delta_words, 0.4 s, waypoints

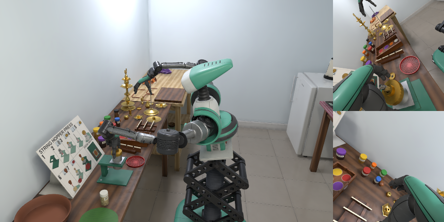R -170 682 1857, 0 100 0, -99 0 17, 96, tips 15 -12 123, 21 106 124, 4 106 125, -13 107 122, -28 104 102. L -274 794 1254, 0 100 0, 0 0 -100, 79, tips 15 0 124, 24 -93 125, 7 -94 125, -10 -40 65, -22 -39 57. Base. Camera 1748, 0 41 91, 100 0 0

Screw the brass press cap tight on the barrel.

R up 1 tipaway 0 L tipaway 1 ccw 45 tipleft 1 open 1t500499500i500500500m500500501r500500502l500500502 B500500500
